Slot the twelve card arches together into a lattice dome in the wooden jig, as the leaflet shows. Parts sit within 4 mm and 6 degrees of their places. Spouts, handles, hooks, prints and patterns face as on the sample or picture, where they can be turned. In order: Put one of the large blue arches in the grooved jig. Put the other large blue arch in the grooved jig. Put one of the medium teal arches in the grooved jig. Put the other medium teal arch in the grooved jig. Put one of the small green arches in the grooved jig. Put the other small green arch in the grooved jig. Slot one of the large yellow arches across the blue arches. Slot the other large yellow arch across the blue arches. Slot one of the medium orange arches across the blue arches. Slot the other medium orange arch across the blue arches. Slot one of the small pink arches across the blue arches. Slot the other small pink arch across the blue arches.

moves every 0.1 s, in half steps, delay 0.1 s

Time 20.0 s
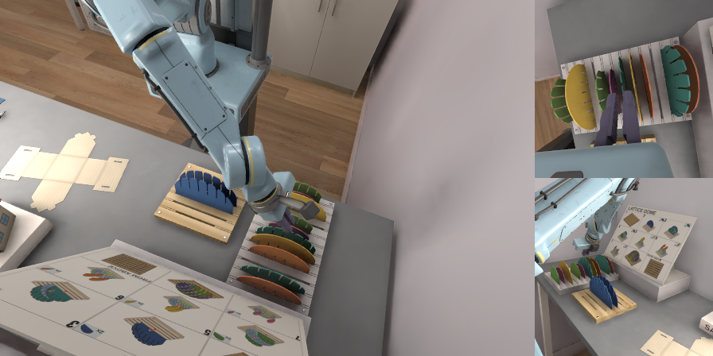C555 R527636311553583480466499406008e451550369

hold
hold
hold
R500514500
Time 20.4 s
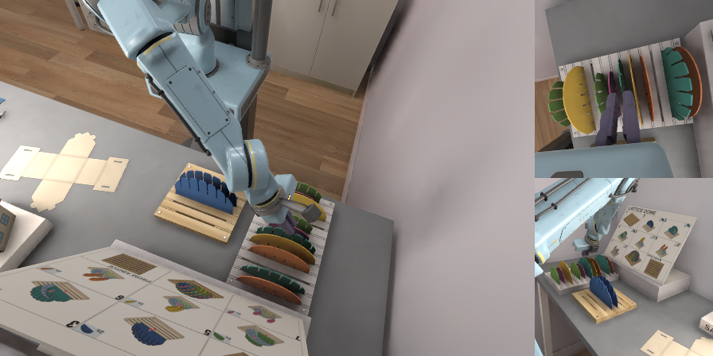C555 R528637311553583480466499406008e451550369

R501526502
R501528502
R501520504
R499514506
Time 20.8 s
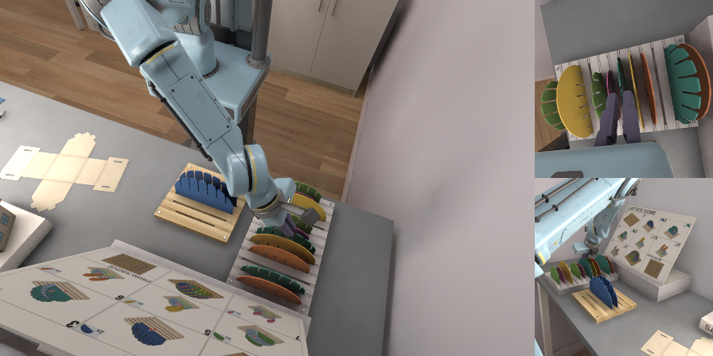C555 R528641311553583480466499406008e452552368

R501508504
R503506503
hold
hold
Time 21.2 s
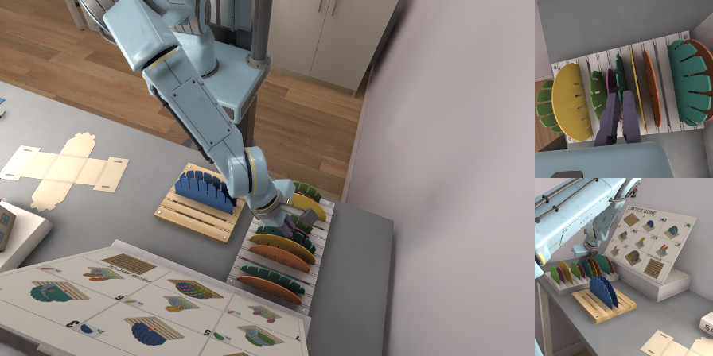C555 R528643312553583480466499406008e452553367

R498500501500498500492
hold
R500500500
hold
